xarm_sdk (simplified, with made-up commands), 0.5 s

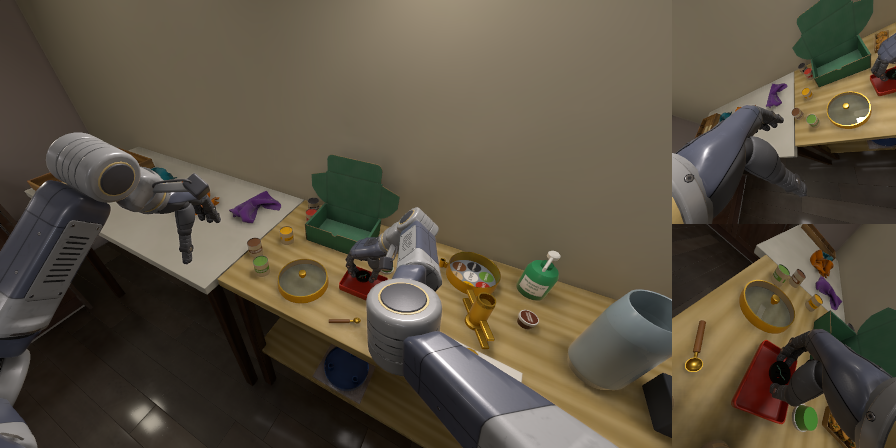R 652 -19 780, 0 0 -100, 43 90 0, 34, tips 15 20 125, 24 69 125, 6 69 125, -10 42 57, -22 41 52. L 517 308 1016, 0 0 -100, -100 0 0, 96, tips 15 12 123, 21 -106 124, 4 -106 125, -13 -107 122, -28 -104 102. Base. Camera 120 9 1387, 77 7 -63, 9 -100 0
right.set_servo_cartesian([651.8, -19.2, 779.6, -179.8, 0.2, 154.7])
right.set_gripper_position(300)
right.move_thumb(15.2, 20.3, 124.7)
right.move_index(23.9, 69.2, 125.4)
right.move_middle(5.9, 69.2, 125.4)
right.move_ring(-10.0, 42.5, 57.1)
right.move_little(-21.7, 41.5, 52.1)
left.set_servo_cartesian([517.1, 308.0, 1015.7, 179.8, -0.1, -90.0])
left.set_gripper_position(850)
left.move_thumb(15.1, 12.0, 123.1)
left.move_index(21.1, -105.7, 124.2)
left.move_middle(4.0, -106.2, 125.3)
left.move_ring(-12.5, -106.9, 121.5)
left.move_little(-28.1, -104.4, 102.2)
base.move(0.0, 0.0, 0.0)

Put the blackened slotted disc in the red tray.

right.set_servo_cartesian([648.6, -25.3, 763.7, -179.8, 0.2, 154.7])
right.set_gripper_position(161)
right.move_thumb(16.5, 33.4, 122.4)
right.move_index(23.0, 62.7, 123.8)
right.move_middle(6.0, 63.6, 123.7)
right.move_ring(-9.9, 42.4, 58.1)
right.move_little(-21.2, 40.4, 52.7)
left.set_servo_cartesian([517.2, 307.8, 1015.7, 179.9, -0.1, -90.0])
base.move(0.0, 0.1, 0.0)
